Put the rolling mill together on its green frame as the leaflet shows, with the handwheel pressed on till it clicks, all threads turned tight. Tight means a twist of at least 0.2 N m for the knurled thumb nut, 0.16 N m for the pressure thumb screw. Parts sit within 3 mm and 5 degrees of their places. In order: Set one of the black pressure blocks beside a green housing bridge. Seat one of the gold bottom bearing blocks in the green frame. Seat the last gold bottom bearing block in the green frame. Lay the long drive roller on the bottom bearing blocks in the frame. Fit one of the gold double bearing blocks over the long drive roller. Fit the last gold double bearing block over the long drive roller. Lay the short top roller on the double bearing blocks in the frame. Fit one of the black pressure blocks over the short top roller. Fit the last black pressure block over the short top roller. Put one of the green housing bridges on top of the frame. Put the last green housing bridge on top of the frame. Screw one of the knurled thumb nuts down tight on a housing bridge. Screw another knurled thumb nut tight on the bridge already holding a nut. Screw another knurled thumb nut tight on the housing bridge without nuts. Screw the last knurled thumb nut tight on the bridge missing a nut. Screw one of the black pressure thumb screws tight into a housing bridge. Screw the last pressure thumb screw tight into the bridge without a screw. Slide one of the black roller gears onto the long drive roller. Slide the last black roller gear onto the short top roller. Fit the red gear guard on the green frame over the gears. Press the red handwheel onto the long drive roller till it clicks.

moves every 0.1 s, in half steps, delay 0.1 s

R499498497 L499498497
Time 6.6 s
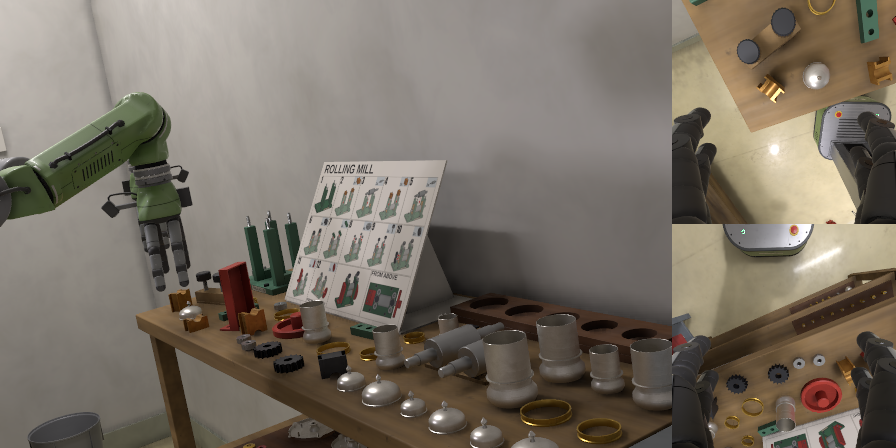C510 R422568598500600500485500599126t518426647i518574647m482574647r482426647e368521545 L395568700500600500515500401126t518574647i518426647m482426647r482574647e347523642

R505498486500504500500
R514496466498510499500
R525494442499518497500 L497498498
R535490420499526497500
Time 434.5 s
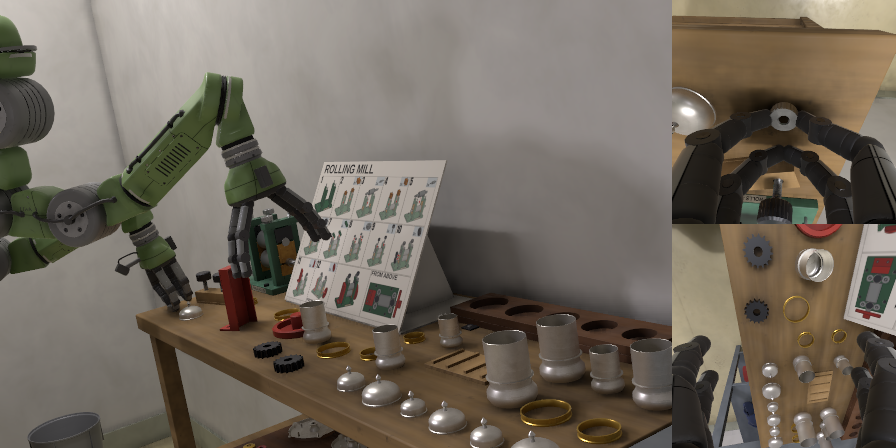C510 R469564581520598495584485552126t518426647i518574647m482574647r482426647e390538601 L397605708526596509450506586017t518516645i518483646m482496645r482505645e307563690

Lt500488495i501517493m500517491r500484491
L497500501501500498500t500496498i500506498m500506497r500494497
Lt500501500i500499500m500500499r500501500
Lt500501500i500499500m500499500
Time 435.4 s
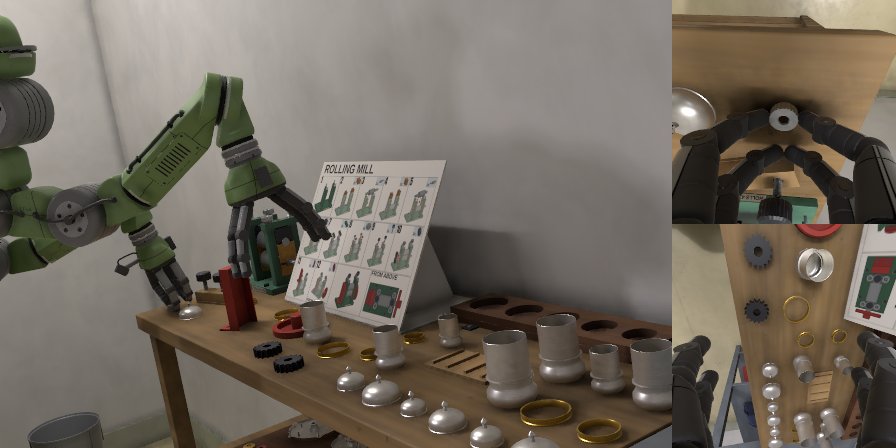C510 R469564581520598495584485552126t518426647i518574647m482574647r482426647e390538601 L397605708526596509449506586026t518520646i518479646m482491646r482510646e306563690

L499464502497486505500t500505500i500495500m500488500r500511500
L498466503494472508500i500498500m500493500r500507500
L497474505491456513500t500500501i500499501r500505501
L494486505490446518500t500498500i500501500
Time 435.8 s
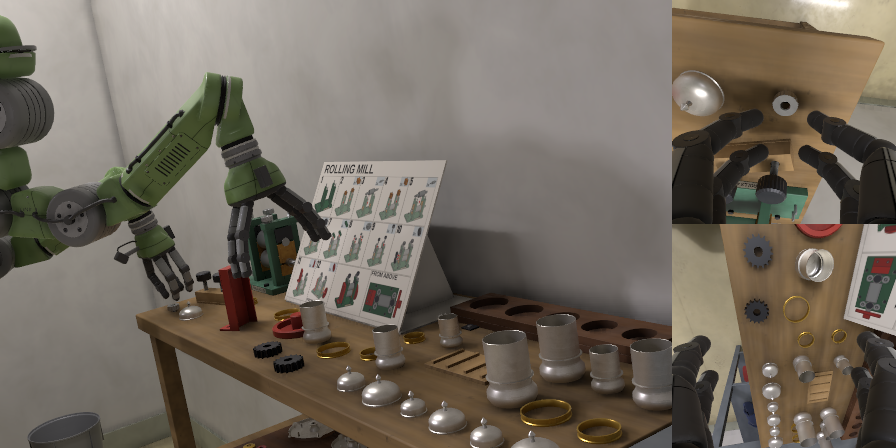C510 R469564581520598495584485552126t518426647i518574647m482574647r482426647e390538601 L397598708522597510440506580040t518529646i518473646m482476646r482524646e310560691

L495492507492448519500t500498500
L497494505495456514500t500499500
L496494502497474508500
hold
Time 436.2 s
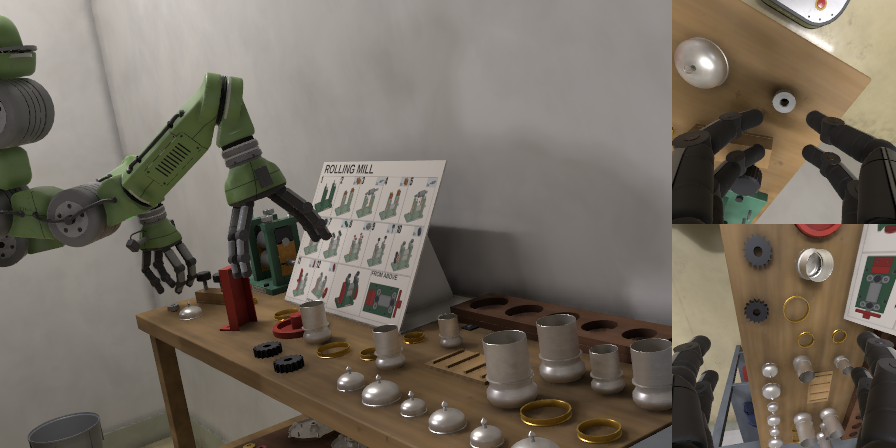C510 R469564581520598495584485552126t518426647i518574647m482574647r482426647e390538601 L396596709507599509415501552037t518527646i518474646m482474646r482526647e318554692

hold
hold
L500516500
L500532500
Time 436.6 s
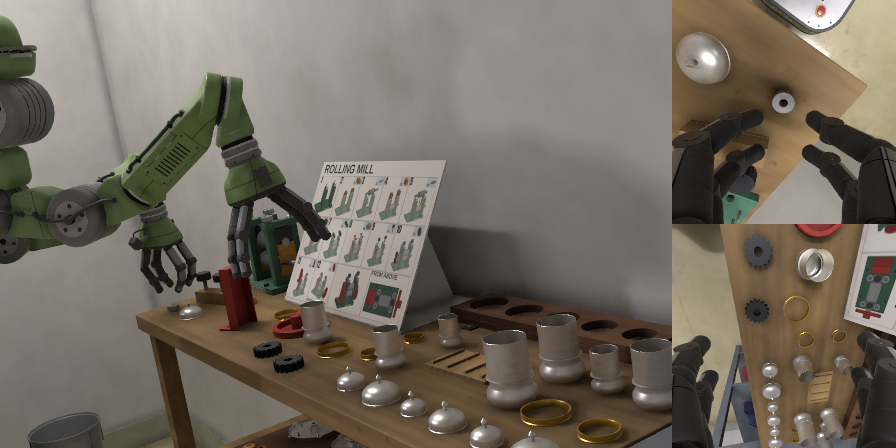C510 R469564581520598495584485552126t518426647i518574647m482574647r482426647e390538601 L395595709505599509413500549037t518527646i518474646m482474646r482526647e319553692

L497538501
L497536501
L497530501
L497520501t500498500i500502500m500502500r500496499
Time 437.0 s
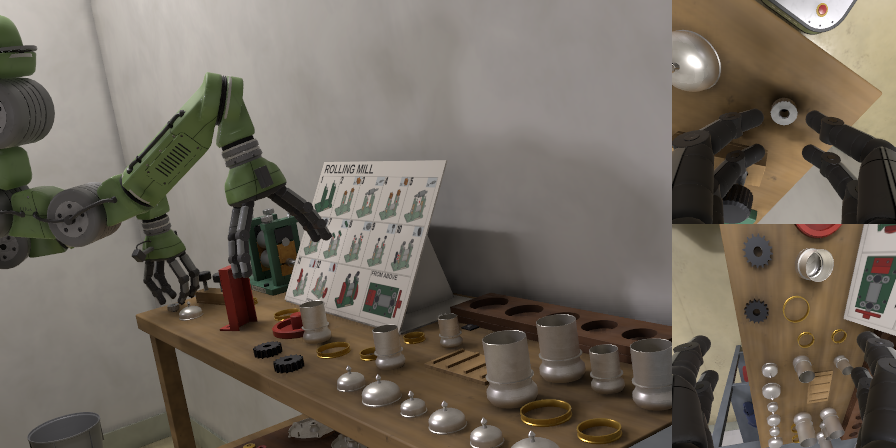C510 R469564581520598495584485552126t518426647i518574647m482574647r482426647e390538601 L396603709505600509413500549037t518527646i518474646m482474646r482526647e318556692

L498508499t500496500i500505500m500504500r500494499
Lt500496500r500495500
L497502501t500496500i500504500m500504500r500496500
Lt500496500i500505500m500504500r500496500
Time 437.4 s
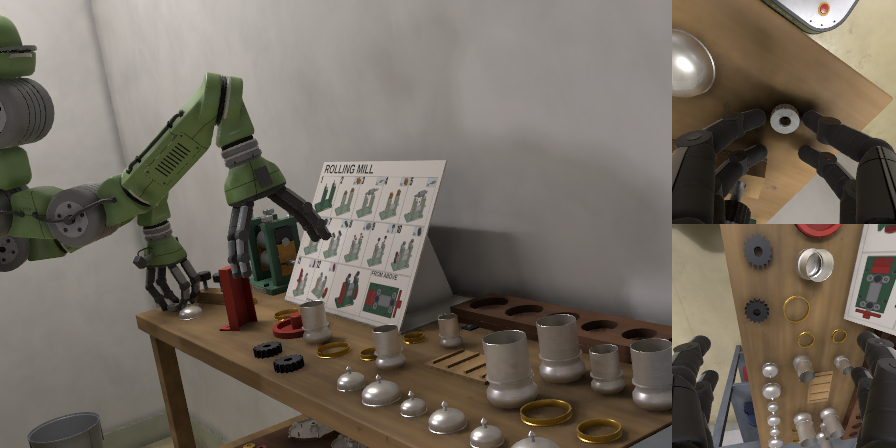C510 R469564581520598495584485552126t518426647i518574647m482574647r482426647e390538601 L396606709505599509413500549031t518523646i518476646m482477646r482521646e318557692

Lt500496500m500504500r500495500
Lt500496500i500504500m500504500r500496500
Lt500496500i500504500m500504500r500496500
Lt500498500i500504500m500504500r500495500
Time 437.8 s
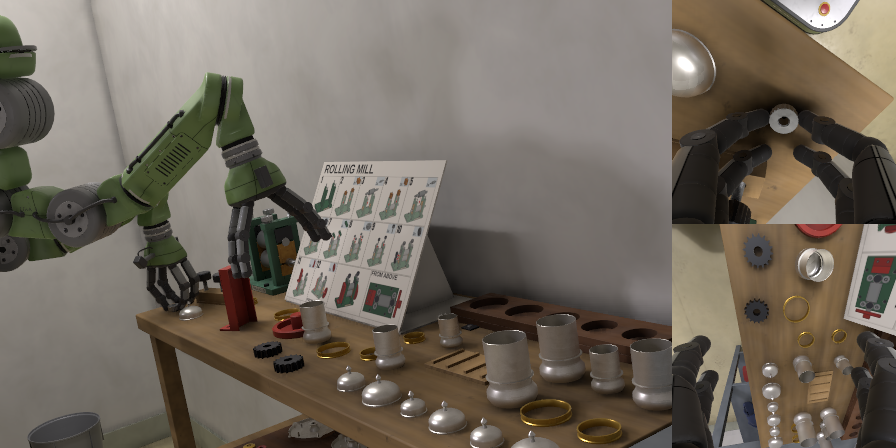C510 R469564581520598495584485552126t518426647i518574647m482574647r482426647e390538601 L396606709505600509413500549024t518519646i518479646m482481646r482517646e318557692

Lt500501500i500499500m500504500
Lm500504500r500495500
Lm500504500r500495500
Lm500504500r500495500
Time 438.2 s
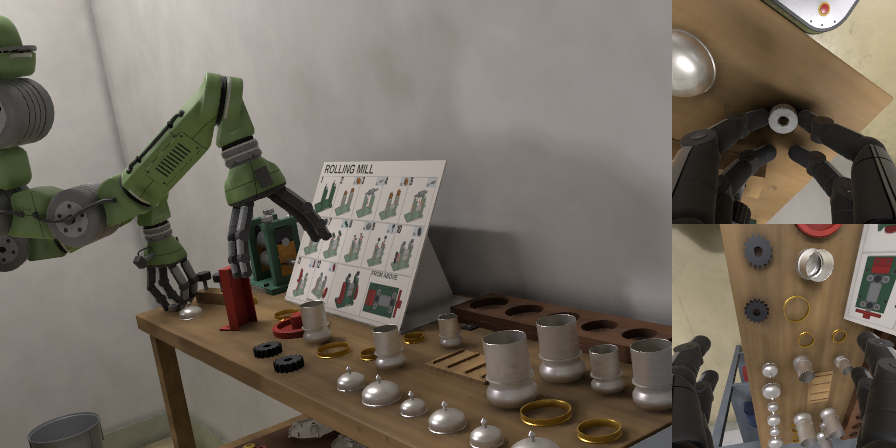C510 R469564581520598495584485552126t518426647i518574647m482574647r482426647e390538601 L396606709505600509413500549023t518518646i518479646m482486646r482512646e318557692

Lm500504500r500495500
Lm500504500r500495500
Lm500504500
Lm500504500
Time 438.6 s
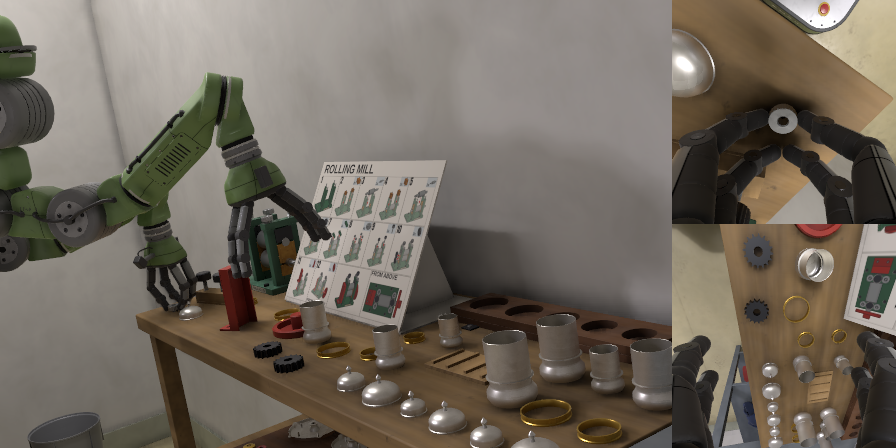C510 R469564581520598495584485552126t518426647i518574647m482574647r482426647e390538601 L396606709505600509413500549023t518518646i518479646m482491646r482506647e318557692

Lm500505500
Lt500487496i500518494m500518491r500481490
Lt500475487i500536481m500534476r500464474
Lt500466479i500546469m500543461r500455459
Lt500467480i500544471m500542464r500456461
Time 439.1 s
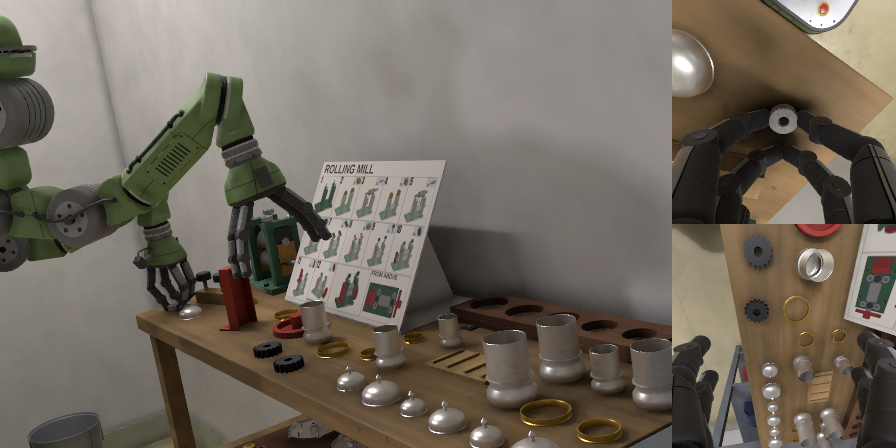C510 R469564581520598495584485552126t518426647i518574647m482574647r482426647e390538601 L396606709505600509413500549018t518516646i518482645m482494646r482504646e318557692

L497496501i500544471m500542464r500455461
L497488501
L500480500
L498470499
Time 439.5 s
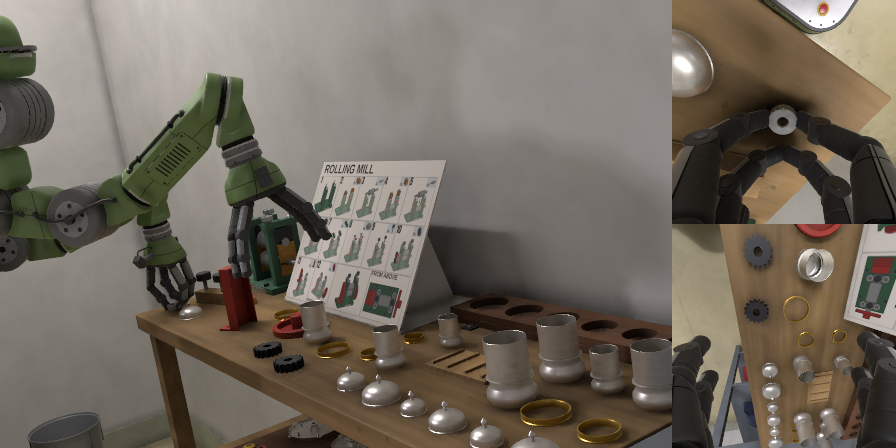C510 R469564581520598495584485552126t518426647i518574647m482574647r482426647e390538601 L396605709505599509413500549016t518515645i518482645m482495645r482504646e318557692

L497460501
L497458501
L498462499
L497478501
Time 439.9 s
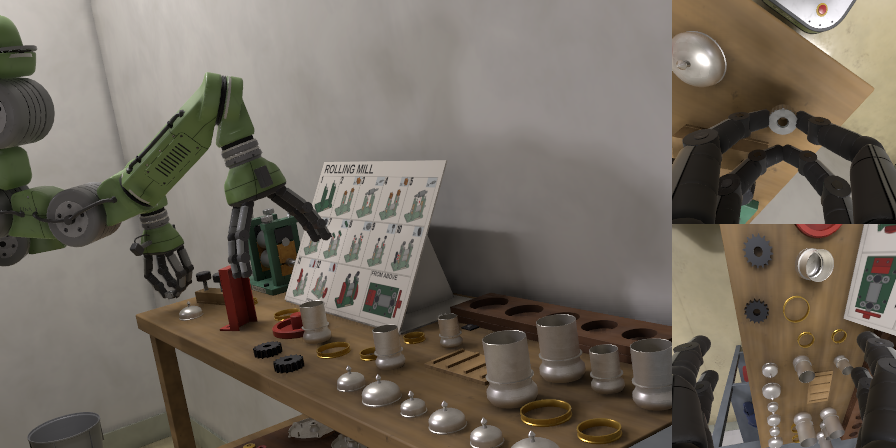C510 R469564581520598495584485552126t518426647i518574647m482574647r482426647e390538601 L396597709505599509413500549016t518515645i518482645m482495645r482504646e318554692

hold
hold
hold
L480494491498482499500
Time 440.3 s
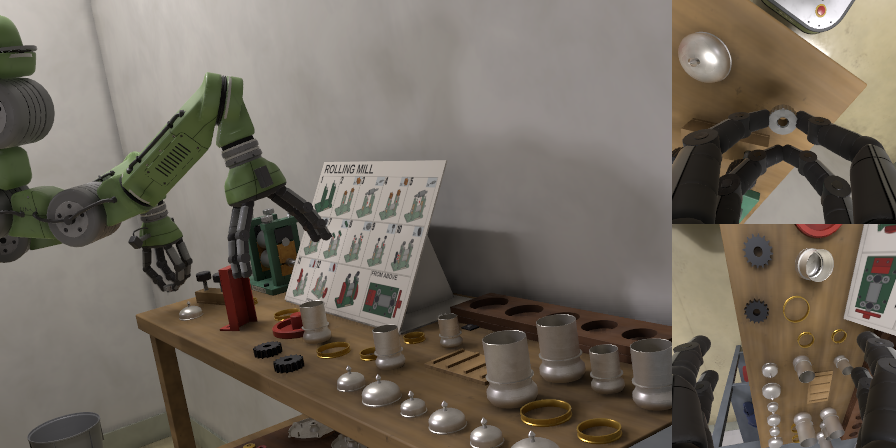C510 R469564581520598495584485552126t518426647i518574647m482574647r482426647e390538601 L396595709505599509413500549016t518515645i518482645m482495645r482504646e319553692

Re500498500 L461488486498462499500e472492495
L460482492497448501500e473486496
L469480503497442501500
L495480525497448501500
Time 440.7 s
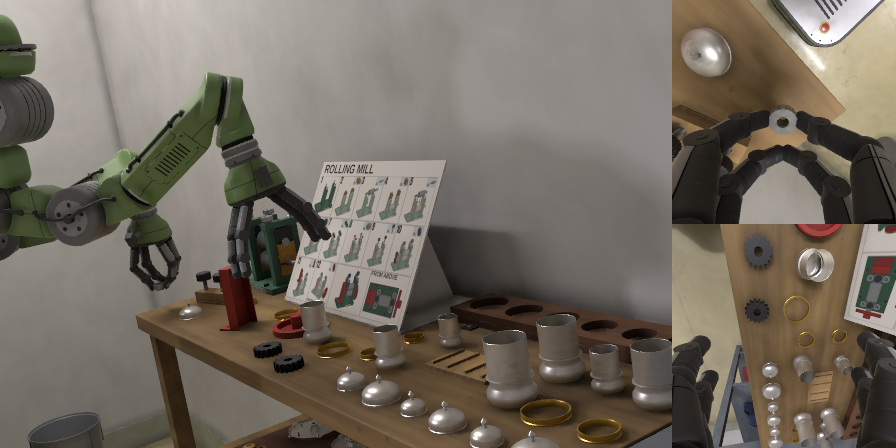C510 R469564581520598495584485552126t518426647i518574647m482574647r482426647e390538601 L389592708503600509402501522016t518515645i518482645m482495645r482504646e314551692

L522480546497456501500
L547476563499462502500
L559474574499464502500
L565470578500464500500
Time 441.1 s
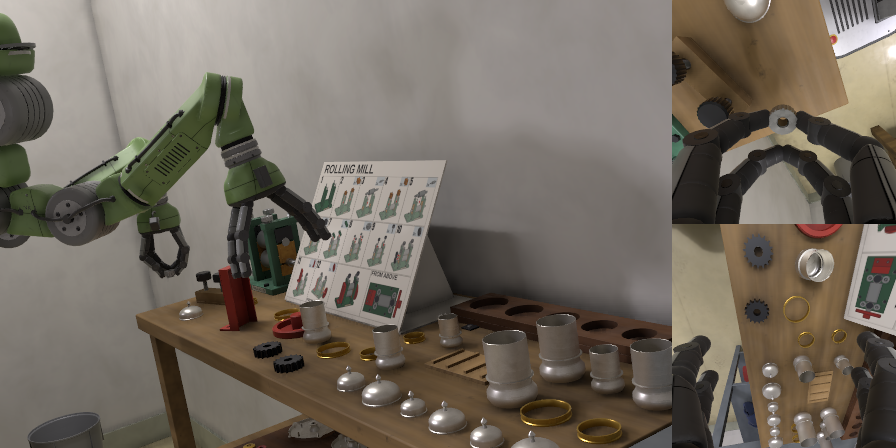C510 R469564581520598495584485552126t518426647i518574647m482574647r482426647e390538601 L395588718499600507401500489016t518515645i518482645m482495645r482504646e322546693

L564464580501462498500
L562458576501460498500
L563454572503460499500e582462544
L561444566503458499500e581458545
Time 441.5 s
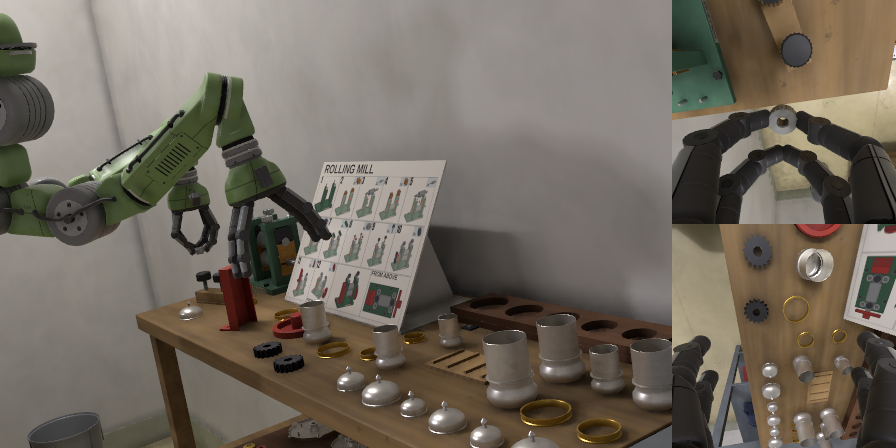C510 R469564581520598495584485552126t518426647i518574647m482574647r482426647e390538601 L409580735496600506408499461016t518515645i518482645m482495645r482504646e340538702

L558436557504456498500
L548428540504458498500
L535426519503464499500
L522434500501474498500
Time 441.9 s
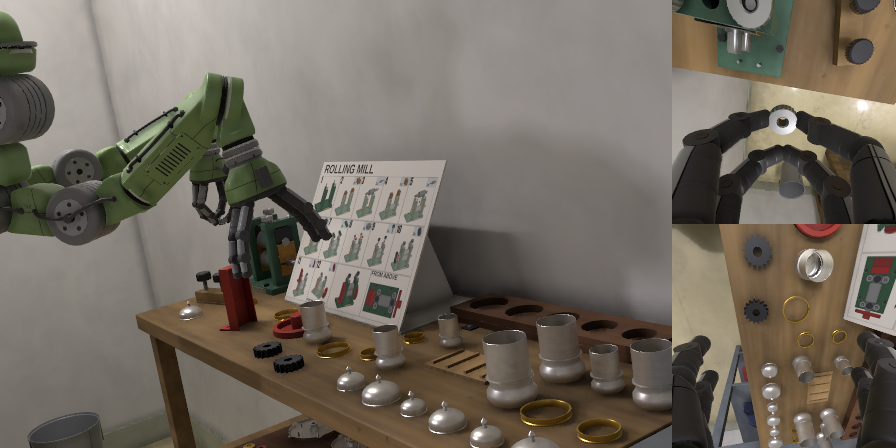C510 R469564581520598495584485552126t518426647i518574647m482574647r482426647e390538601 L421567745494600506425499434016t518515645i518482645m482495645r482504646e356526710

L516452484502482497500
L529470469502486497500e526482494
L548482458501486498500e543486493
L568494447500486500500e558484489
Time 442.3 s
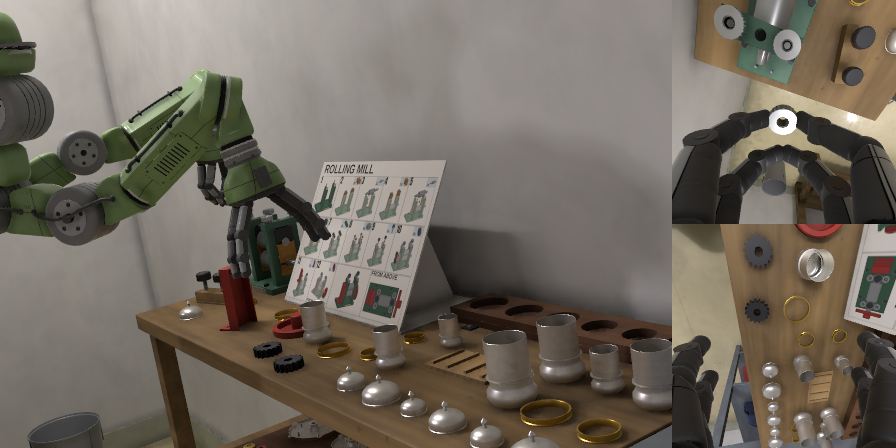C510 R469564581520598495584485552126t518426647i518574647m482574647r482426647e390538601 L427558741494600506435500424016t518515645i518482645m482495645r482504646e361517710

L579500440500486500500
L584506436501486498500i499545470e568482481
Re503498499 L583506438501486498500e571490481
Re502496501 L579508440501488498500e571488481
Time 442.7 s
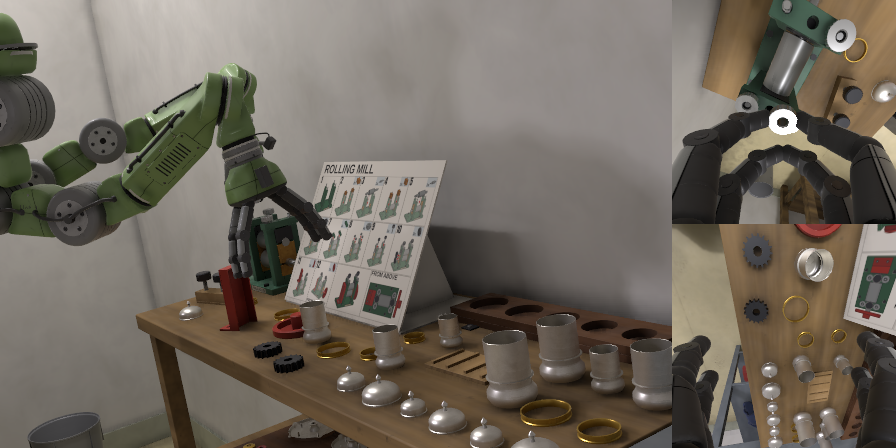C510 R470564581520598495584485552126t518426647i518574647m482574647r482426647e390538601 L445558728492600505444500417016t518515645i518482645m482495645r482504646e374512707

L573506443501490498500
L555506458501492496500
L536508472501494496500
L516518487
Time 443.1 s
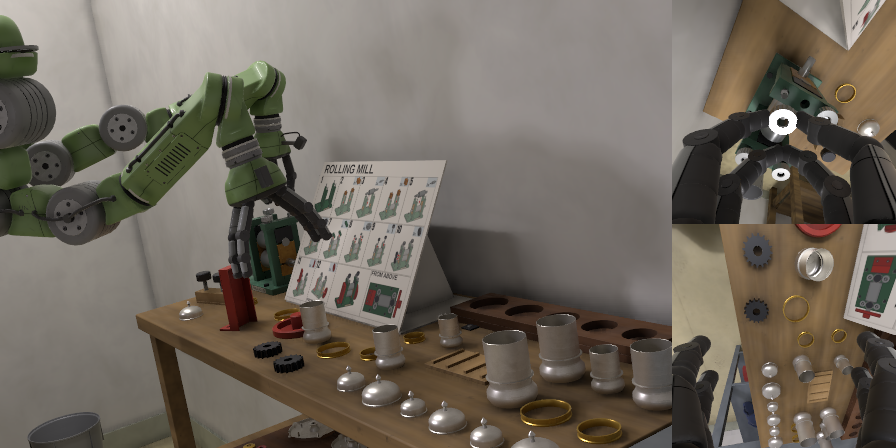C510 R470564581520598495584485552126t518426647i518574647m482574647r482426647e390537601 L459560718491599505450500413016t518515645i518482645m482495645r482504646e388507703

L502522497
L496516502
hold
hold
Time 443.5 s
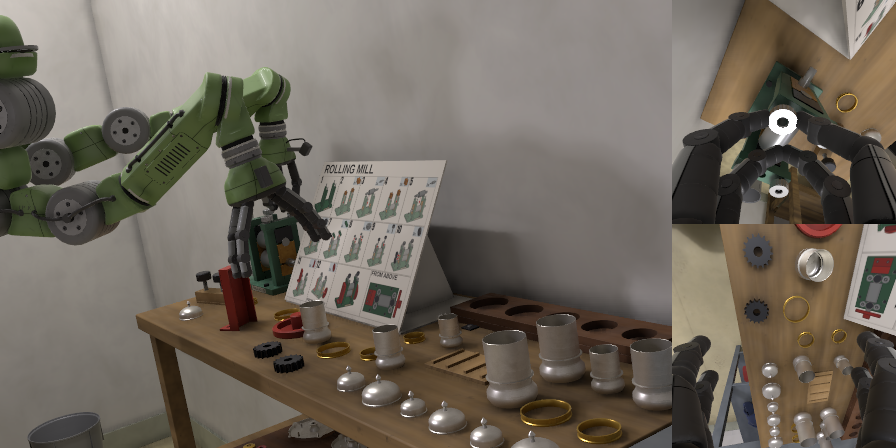C510 R469564581520598495584485552126t518426647i518574647m482574647r482426647e390537601 L460564717492600505451501413016t518515645i518482645m482495645r482504646e389509702

hold
L496500499502500501500
L496500499502500504500
hold
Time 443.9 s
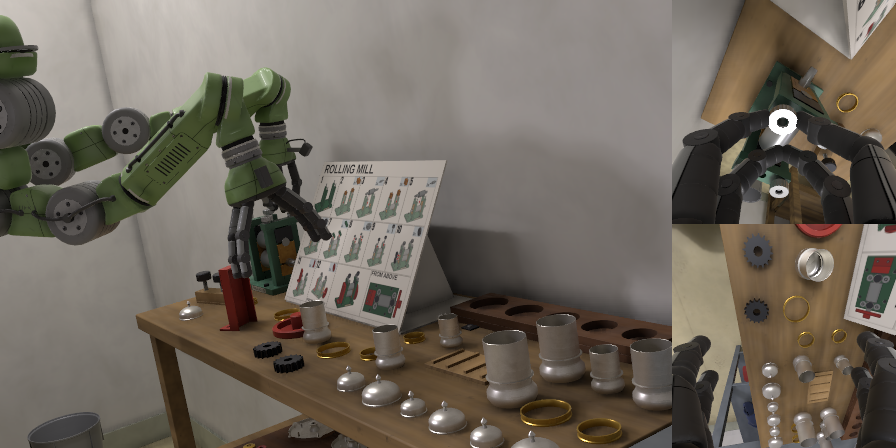C510 R469564581520598495584485552126t518426647i518574647m482574647r482426647e390537601 L460564716491599506451501413016t518515645i518482645m482495645r482504646e389509702

hold
hold
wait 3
L494498501i499545470
Li499545470
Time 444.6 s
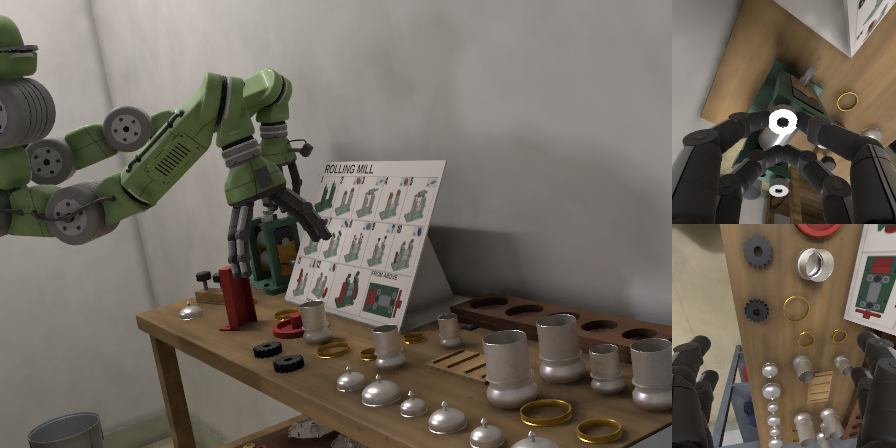C510 R469564581520598495584485552126t518426647i518574647m482574647r482426647e390537601 L460564716490599506451501413016t518515645i518482645m482495645r482504646e390508702

Li499545470
Li499545470
Li499545470
Li499545470
L497502501i499545470
L497506501i499545470
L494508501i499545470
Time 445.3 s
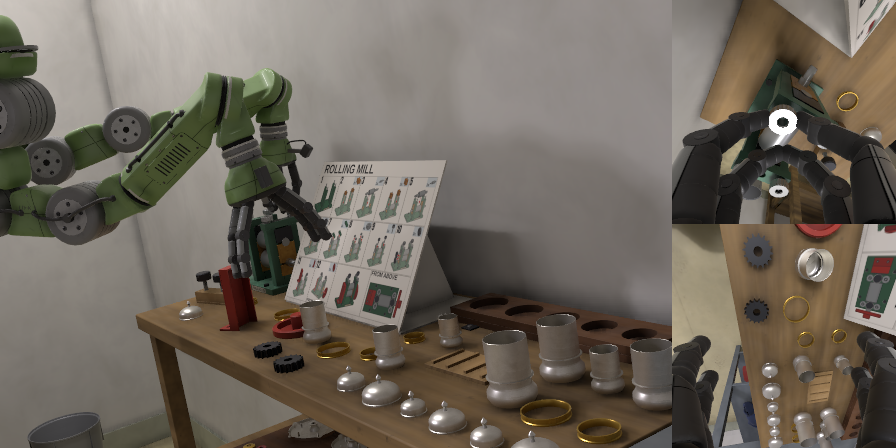C510 R469564581520598495584485552126t518426647i518574647m482574647r482426647e390537601 L460564717490599506451501413016t518515645i518482645m482495645r482504646e390508702

L494508501i498545470
Li498545470
L497498501502500501500i498545470
Li498545470
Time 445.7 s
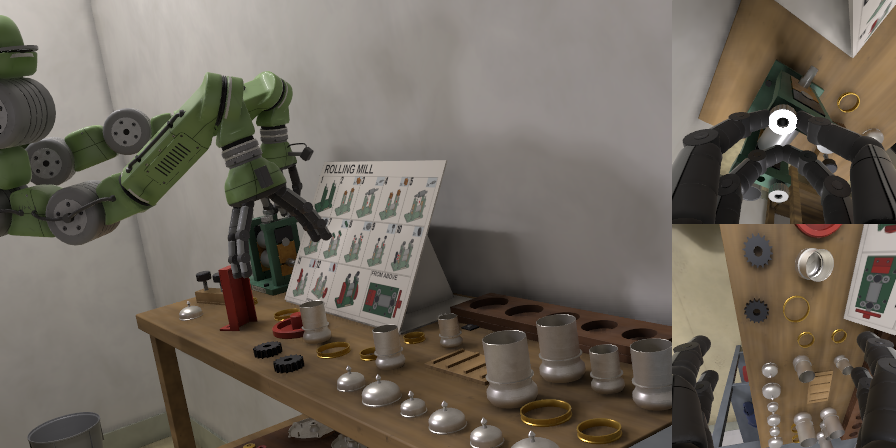C510 R469564581520598495584485552126t518426647i518574647m482574647r482426647e390537601 L460566717490599506451501413016t518515645i518482645m482495645r482504646e390509702

Li498545470
L496498502498504499500i498545470
L498498506497524498500i498545470
L500498510497550498500i498545470
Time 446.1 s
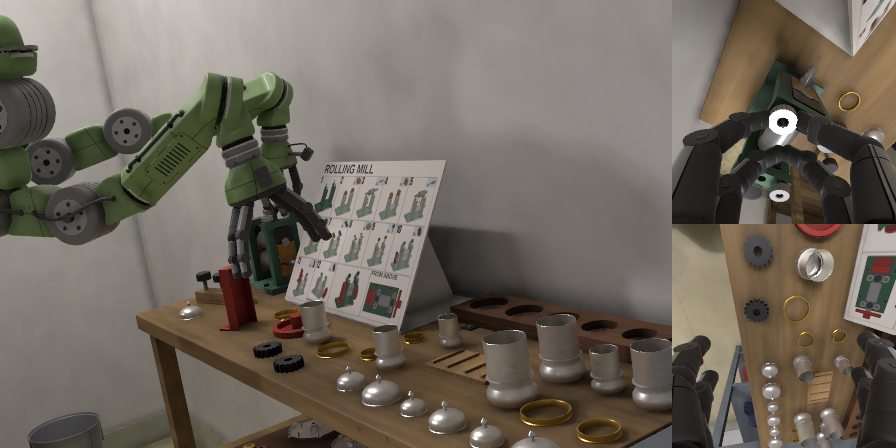C510 R469564581520598495584485552126t518426647i518574647m482574647r482426647e390537601 L460566717490599506448500415016t518515645i518483645m482495645r482504646e390509702

L504496512499580497500t501468481i498544470
L508496513499602497500i498544470
L510496510500612500500i498544470
L513496506500614500500i498544470
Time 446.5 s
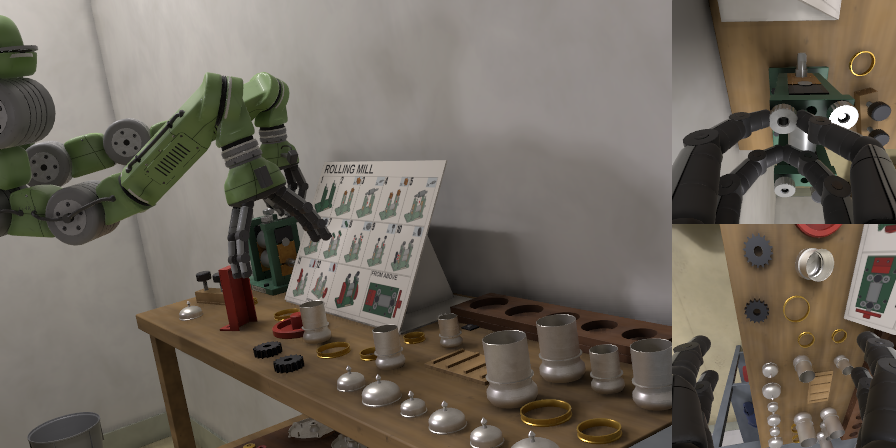C510 R469564581520598495584485552126t518426647i518574647m482574647r482426647e390537601 L462566719496599509408500462016t519515645i518483645m482495645r482504646e389515702

L513496502500616500500i498544470
L514496497500616500500i498544470
L512498493500614500500i498545470
L508498491498614499500i499544470
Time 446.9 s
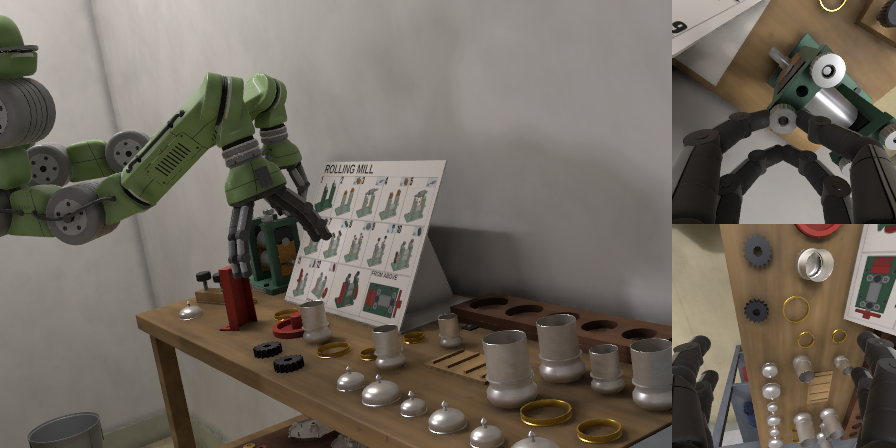C510 R469564581520598495584485552126t518426647i518574647m482574647r482426647e390537601 L466566719504599510411499545016t519515645i518483645m482495645r482504646e388521702

L508498488498616499500i499544470
L505496486500616500500i499545470
L500496486500614500500i499544470
L497498483500614500500
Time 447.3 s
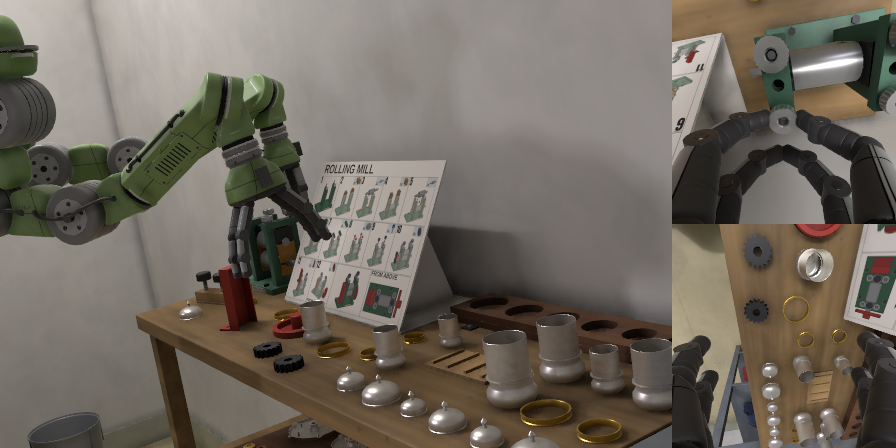C510 R469564581520598495584485552126t518426647i518574647m482574647r482426647e390537601 L468566716510599503476500597016t519515645i518483645m482495645r482504646e388524703

L494496484500614500500
L490496486500616500500
L486498488500616500500
L483498489499610502500t500475487i499536479m500534475r500463473
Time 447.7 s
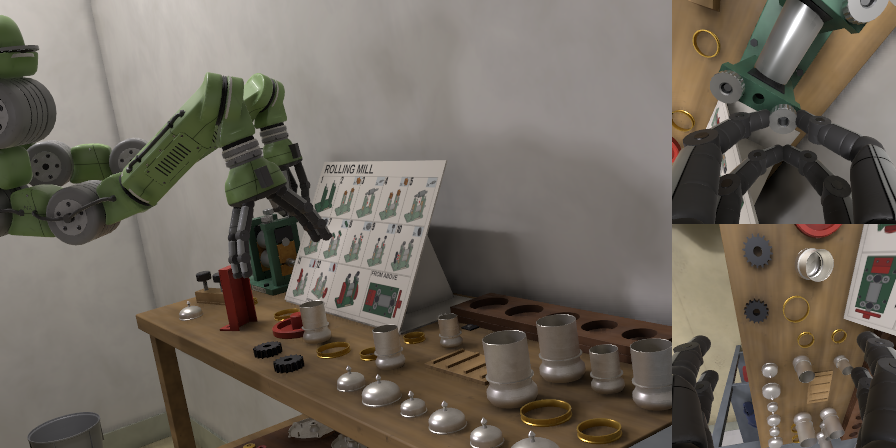C510 R469564581520598495584485552126t518426647i518574647m482574647r482426647e390537601 L468566712509599494558500582016t519515645i518483645m482495645r482504646e389525704

L486498493499590502500t500491496i500514495m500513493r500486493
L486498495500566500500t500501500i500499500m500500501r500500501
L488496499500538500500t500501500i500499500m500499500r500501500
L493496500500514500500t500501500i500499500r500502500
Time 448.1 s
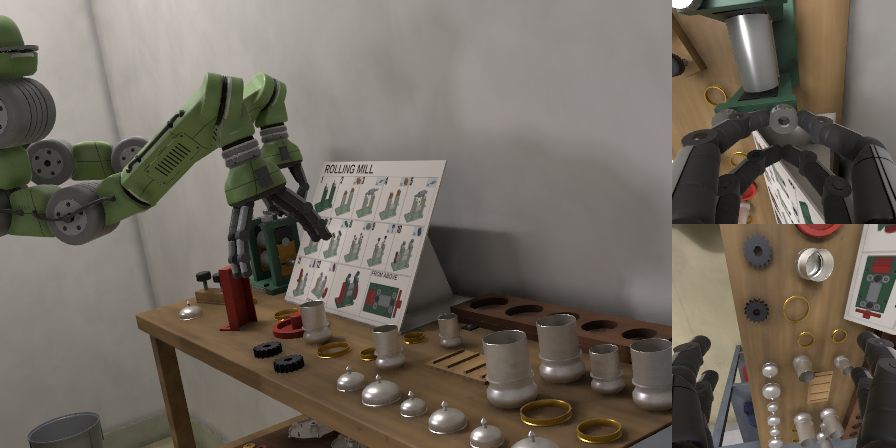C510 R469564581520598495584485552126t518426647i518574647m482574647r482426647e390537601 L466566711504599490594500534021t519518646i518481645m482493646r482505647e390524704

Lt500501500i500498500m500499499
L497494501500494500500t500505499i500495500m500494499r500506499
L499494502500474500500t500509500i500492500m500485500r500514499
L502494504500448500500i500494501m500486501r500516500
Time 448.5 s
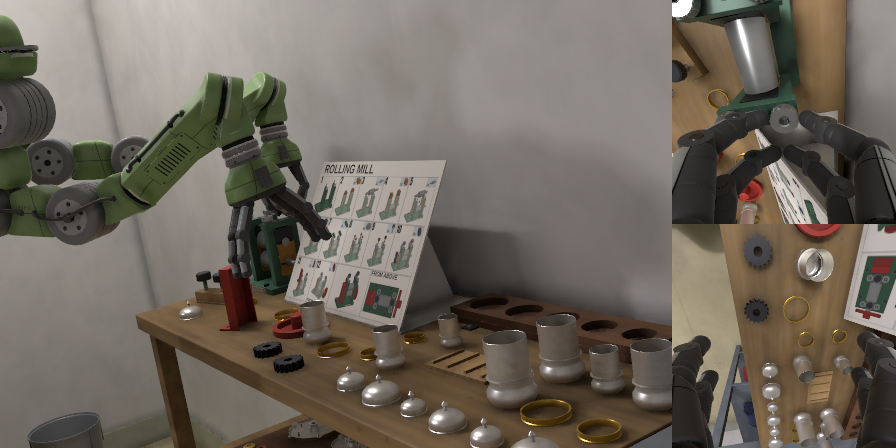C510 R469564581520598495584485552126t518426647i518574647m482574647r482426647e390537601 L466565711504599490594500535028t519522645i518478646m482489645r482509646e390524704

L504498508500420500500t499503501i500497501m500490501
L508498510500398500500t499498501i500501501
L505500513500386500500i500503500m500498500r500503500
L503498514500384500500
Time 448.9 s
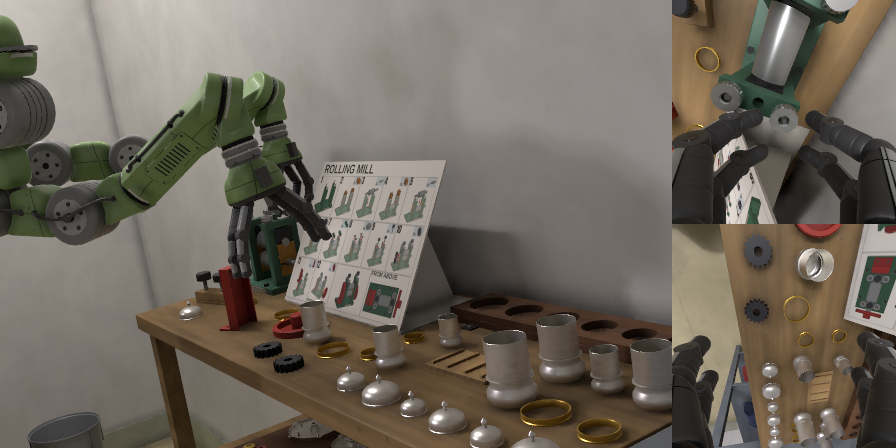C510 R469564581520598495584485552126t518426647i518574647m482574647r482426647e390537601 L468565713508600494554501584036t518526646i518474647m482477646r482523646e389524704

L499498516501386498500m500499500
L496498517501386498500
L493498514500384500500
L490498515500386500500
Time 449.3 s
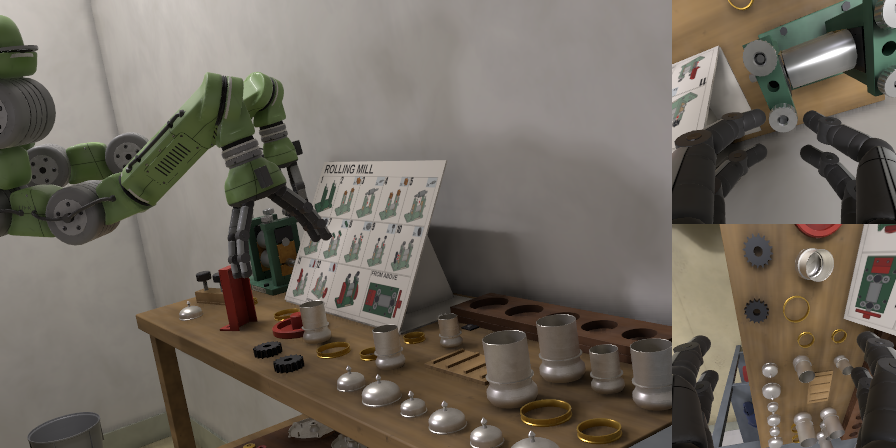C510 R469564581520598495584485552126t518426647i518574647m482574647r482426647e390537601 L468565716510599503472500596033t518524647i518476646m482476646r482524646e388522703

L487498513501386498500
L485498512501386498500
L483498508500384500500
L482496505500384500500
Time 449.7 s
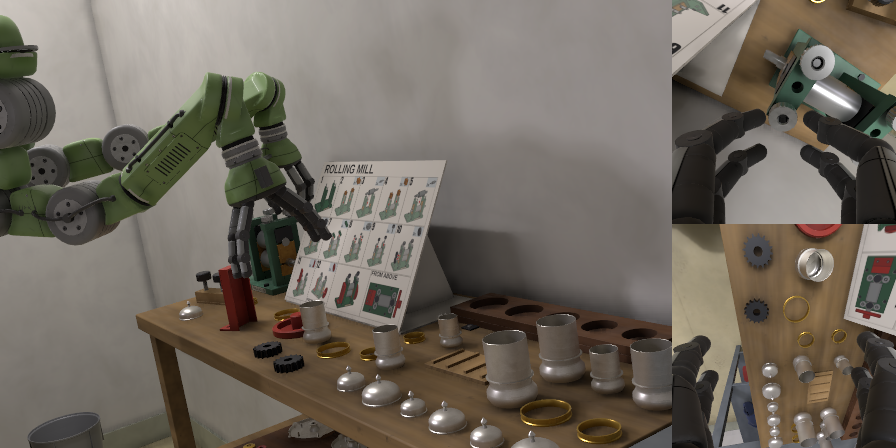C510 R469564581520598495584485552126t518426647i518574647m482574647r482426647e390537601 L466565719504599509409500542033t518524647i518476646m482476646r482524646e387518702

L481496499500386500500
L481498496500386500500
L482498495501386498500
L483498493501390498500
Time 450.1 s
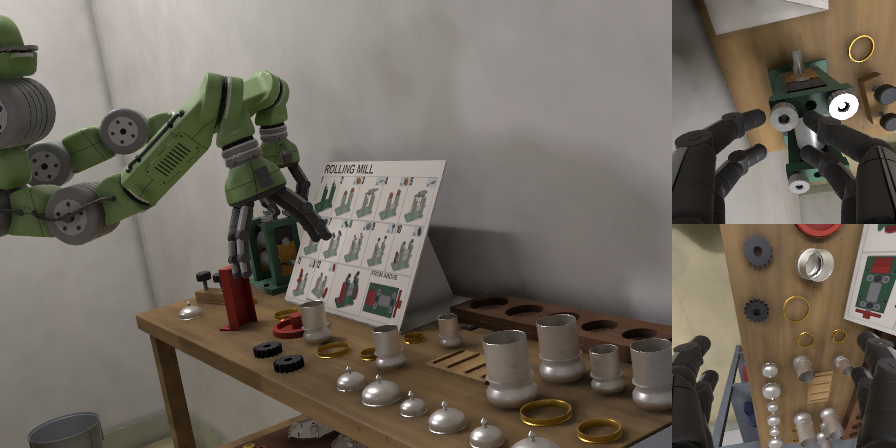C510 R469564581520598495584485552126t518426647i518574647m482574647r482426647e390537601 L462565719495599510409500458033t518524647i518476646m482476646r482524646e388509702

L486498493500408500500
L492498494500432500500t500497500i500502500m500502500r500498500
L495500497500464500500t500495500i500505500m500505500r500495500
L496500499t500495500
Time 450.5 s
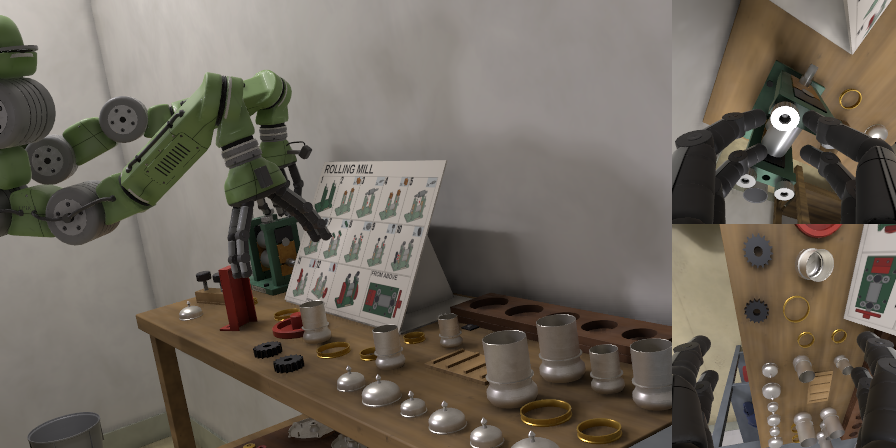C510 R469564581520598495584485552126t518426647i518574647m482574647r482426647e390537601 L460565717491599506449500414030t518523647i518477646m482477646r482523646e389503702

L494502501t500495500i500505500m500504500r500496500
Lt501500500i500505500m500505500r500495500
Lt500501500i500505500
L497500501i500499500m500505500r500495500
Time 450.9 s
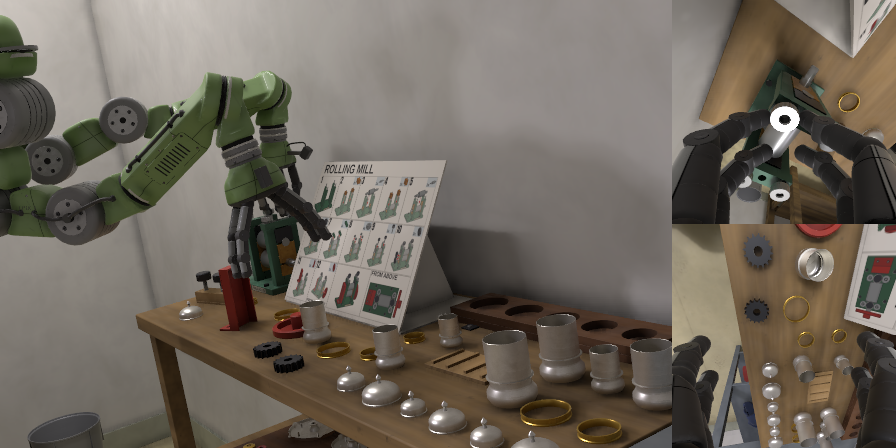C510 R469564581520598495584485552126t518426647i518574647m482574647r482426647e390537601 L460565717491599506450500413023t519520647i518481647m482483646r482518646e389503703

L497500501498502499500i500499500m500505500r500495500
Lm500505500r500495500
L496500499500502500500m500505500r500495500
Lm500505500r500495500
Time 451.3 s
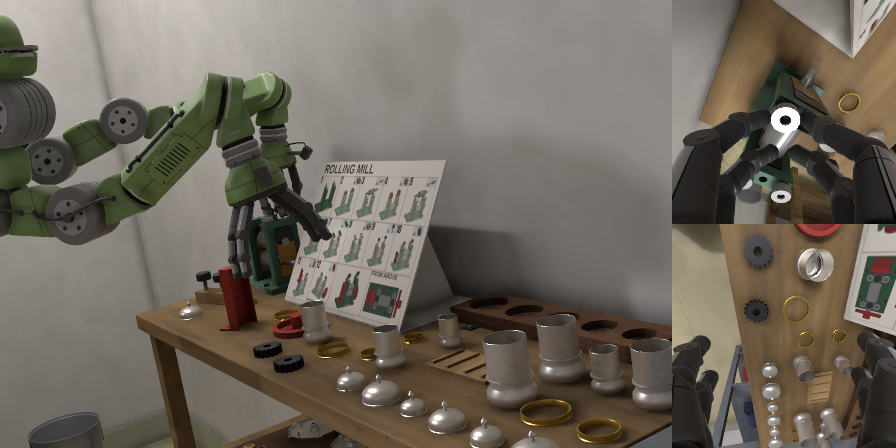C510 R469564581520598495584485552126t518426647i518574647m482574647r482426647e390537601 L460566717491599505450500414024t518521647i518481647m482488646r482512646e389504703

Lm500505500r500495500
L496498502m500505500r500495500
Lt500498499i500502499m500501499r500499499
Lt500484494i500522491m500519489r500481489
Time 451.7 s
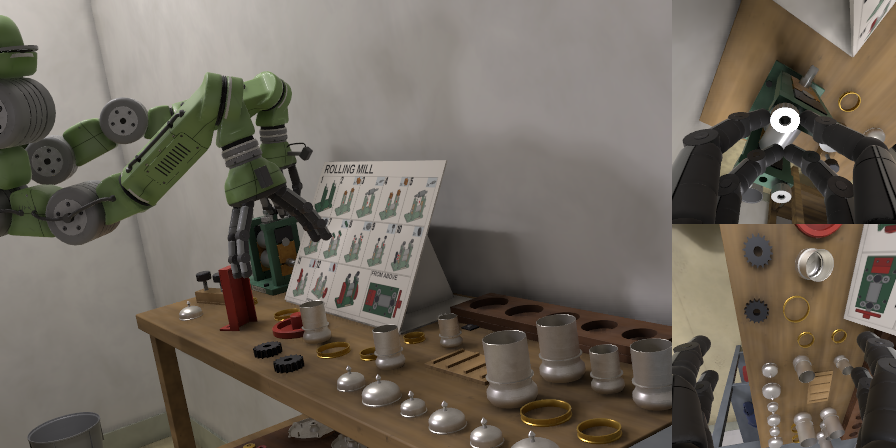C510 R469564581520598495584485552126t518426647i518574647m482574647r482426647e390537601 L460566717491599505449500414024t518521647i518480647m482493647r482507647e389504703

Lt500472486i500539478m500535475r500465475
Lt500465479i500547467m500543464r500457464
L497496501500506500500r500458465
L500496500500526500500t501466480i500545468
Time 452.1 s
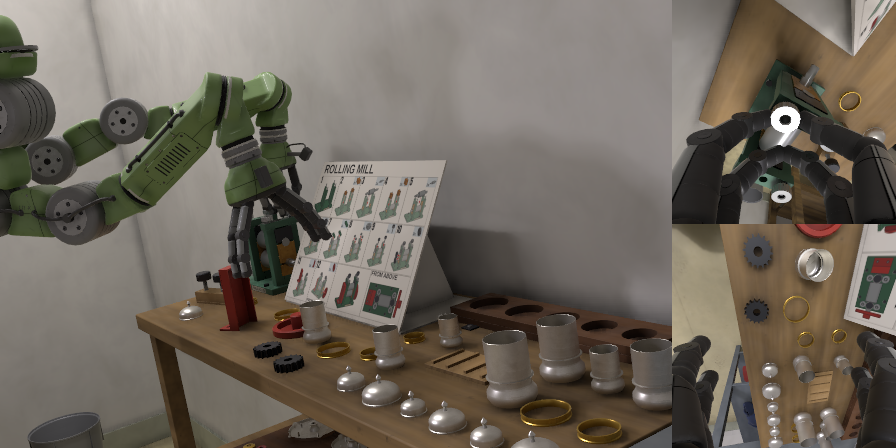C510 R469564581520598495584485552126t518426647i518574647m482574647r482426647e390537601 L460566717491599506449500414017t518517645i518484645m482496645r482505645e389504703

Re503498499 L503496502499550497500t501467481e501530498
L509496504499580497500
L512496503498602499500
L513496502500614500500
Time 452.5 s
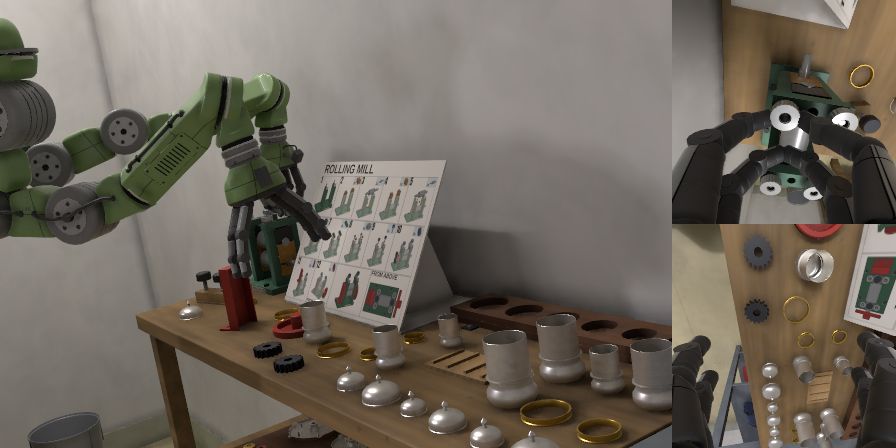C510 R469564581520598495584485552126t518426647i518574647m482574647r482426647e390537601 L461566719494599509417500445016t518516645i518484645m482496645r482505645e388509702

L514496497500618500500
L513496495498618499500
L511496491498616499500
L509496487500618500500
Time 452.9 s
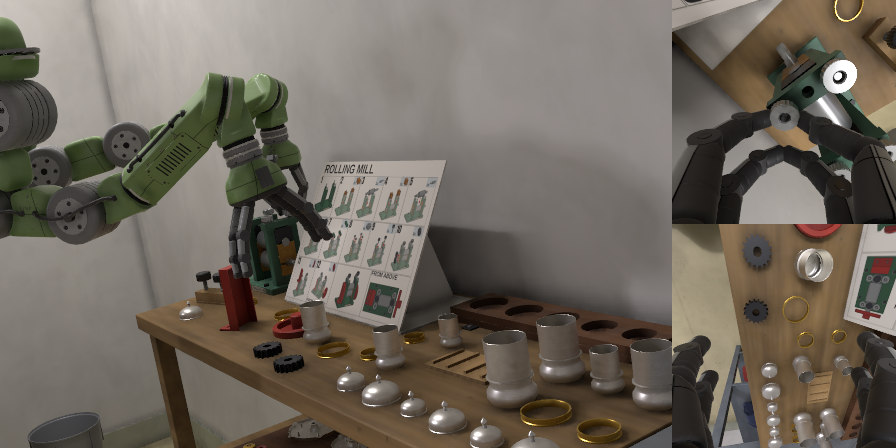C510 R470564581520598495584486552126t518426647i518574647m482574647r482426647e390537601 L465566720503599510404500527016t518516645i518484646m482496645r482505645e388516702

L506496485500618500500
L502496482499618502500
L498496482499618502500
L494496481500618500500
